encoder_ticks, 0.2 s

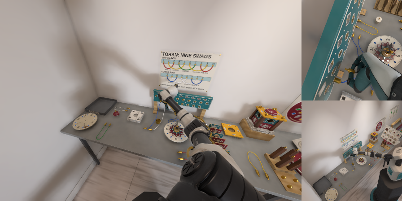R joints 23 52 72 38 -84 152, 472 -662 164, 76 -4 -65, -62 -35 -70, 2, tips 18 34 106, 18 57 108, 7 45 63, -10 43 56, -22 42 51. Torso joints 417. Base. Head -45 35. Camera 56 -69 717, 58 -58 -58, -71 -71 0
2307,2645,2866,2481,1093,3772,2,18,34,106,18,57,108,7,45,63,-10,43,56,-22,42,51,417,0,0,2048,1537,2446

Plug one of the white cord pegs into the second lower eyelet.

2368,2622,2801,2453,1078,3751,0,18,37,105,19,53,106,7,45,63,-10,42,56,-21,41,52,417,0,0,2048,1537,2446
